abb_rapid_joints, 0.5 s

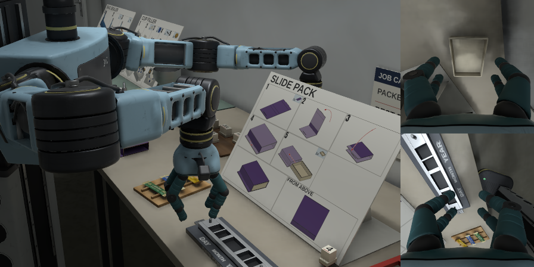R joints 110 54 -109 132 -82 81 59, 347 -157 879, -1 0 -100, -96 -29 1, 40, tips 19 -29 131, 19 28 131, -19 28 131, -19 -28 131. L joints 77 39 -71 59 80 -91 -147, 601 300 843, 2 -8 -100, 97 26 0, 96, tips 19 56 131, 19 -56 131, -19 -56 131, -19 56 131. Torso joints 603. Base. Camera 446 -915 1337, -11 92 -37, 99 12 0
T_ROB_R: MoveAbsJ [110.2,54.0,-108.6,132.2,-82.2,80.7,58.7], vmax, fine, tool0;
T_ROB_R: g_MoveTo 40.2;
T_ROB_R: Set_thumb [18.9,-28.6,131.4];
T_ROB_R: Set_index [18.6,27.9,131.0];
T_ROB_R: Set_middle [-18.6,28.2,131.1];
T_ROB_R: Set_ring [-18.6,-28.4,131.4];
T_ROB_L: MoveAbsJ [77.2,38.7,-71.0,59.0,79.9,-91.3,-146.8], vmax, fine, tool0;
T_ROB_L: g_MoveTo 96.0;
T_ROB_L: Set_thumb [18.6,56.2,130.9];
T_ROB_L: Set_index [18.6,-56.1,131.2];
T_ROB_L: Set_middle [-18.6,-56.0,131.0];
T_ROB_L: Set_ring [-18.6,55.9,131.0];
Set_torso [603.3];
Set_base [0.0,0.0,0.0];

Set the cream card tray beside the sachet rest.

T_ROB_R: g_MoveTo 39.7;
T_ROB_R: Set_thumb [18.9,-28.5,131.4];
T_ROB_R: Set_index [18.6,27.8,131.1];
T_ROB_R: Set_middle [-18.6,28.3,131.1];
T_ROB_R: Set_ring [-18.6,-28.3,131.5];
T_ROB_L: MoveAbsJ [73.3,37.2,-71.5,56.3,78.6,-86.6,-148.3], vmax, fine, tool0;
T_ROB_L: Set_thumb [18.6,56.0,130.6];
T_ROB_L: Set_index [18.6,-55.6,130.3];
T_ROB_L: Set_middle [-18.6,-56.3,130.9];
T_ROB_L: Set_ring [-18.6,56.1,130.5];
Set_base [0.2,-0.1,0.0];
